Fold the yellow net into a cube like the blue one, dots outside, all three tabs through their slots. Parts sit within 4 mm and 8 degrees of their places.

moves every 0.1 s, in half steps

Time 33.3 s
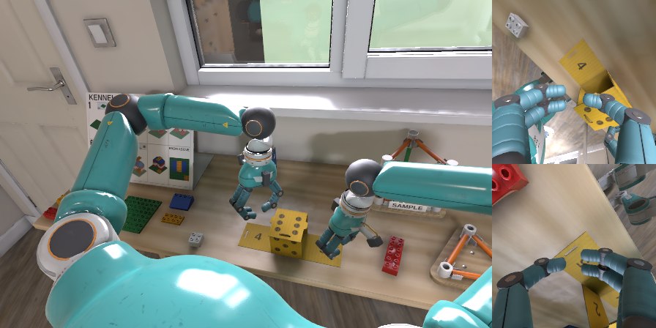C538 R536657361486599506414491451019t500481629i512517630m488517630e599581311 L490636378491599485591514539022t500520630i512482631m488482630e422576402

R500500492492560498500 L474512531511574481500t500499499i500502499m500501499
R500498492492560498500 L474512531509574478500t500499501i500499501m500499501
R502500492492562498500 L472522533509572478500i500498501m500497501
R502500492492562498500e496492506 L472548529509558484500
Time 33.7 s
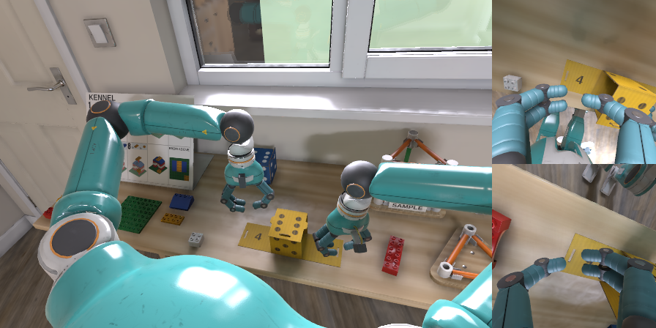C538 R536657360491599505400491495020t500481630i512518630m488518630e598581312 L484639385502600496599498485019t500519629i512483631m488483630e410578402

R500502492492558498500e494488508 L477572519507538490500
R500510494494546500500 L481582511502520494500
R500520496494532500500 L488576505
R502524498 L494556502e498520502
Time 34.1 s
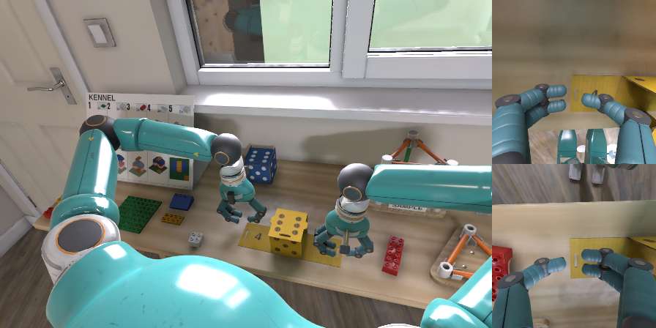C538 R537659358494600502405494530020t500481630i512518630m488518630e597580314 L480656388506600498594494467020t500519630i512482631m488482630e404587401

R500526498500504500500 L498542500
R500522500 L500530498
R500518500 L500524498
R500512500 L500514500
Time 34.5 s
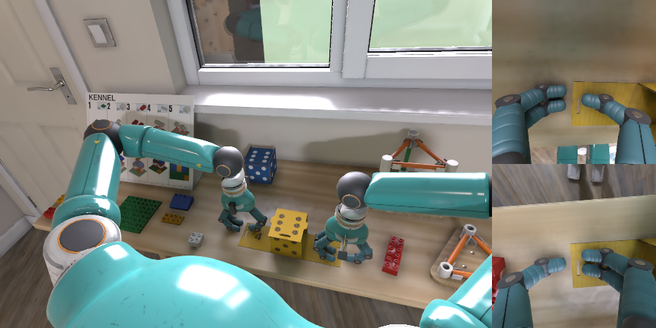C538 R537664358494600502406494532020t500481629i512518630m488518630e597583315 L480663388506600498594494467020t500519629i512483630m488482630e404590402

hold
Ri500500501 Li500499501m500500501
Lt500501501
R498506500t500500501 L500508500
R494504500m500500501 L506506500
R486502497500502500500i500501502 L514504499
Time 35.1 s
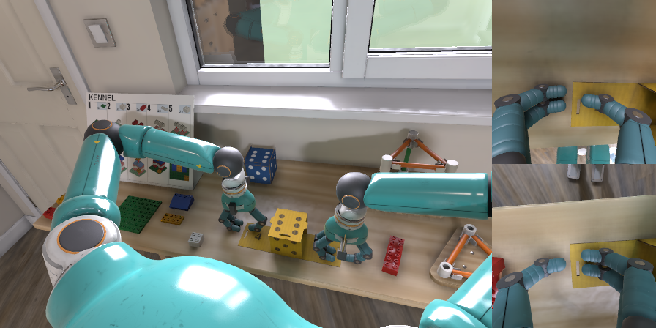C538 R536664358494600502406494532019t500481629i512517630m488518630e597583315 L480663388506600498594494467020t500519629i512482630m488482630e405590402

R482500501 L518502497m500500502
R484500503 L516502495t500501502i500499502
R492498504498500498500 L512500497500500502500
R496494502496500494500t500501500i500502501 L506496498502500506500
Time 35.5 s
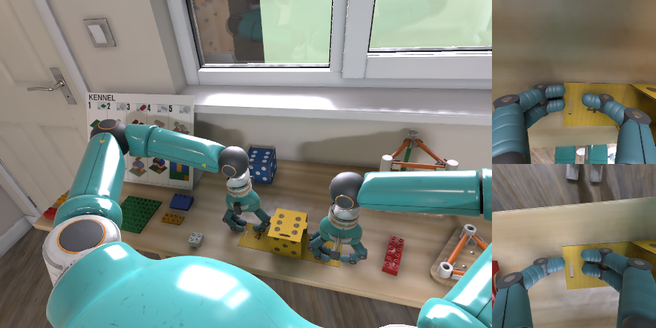C538 R534663358495600502406495534021t500479630i512518631m488518631e595583318 L483662388505600498594495467022t500519630i512480632m488480632e408590403

R496490502497500490500 L504494498503500510500m500502500
R496486502497500488500t500503499i500500499 L504488498503500510500t500500499i500502499m500503499
R496482502 L504482498
R496478502502498504500 L506478498500500498500i500503498m500504498
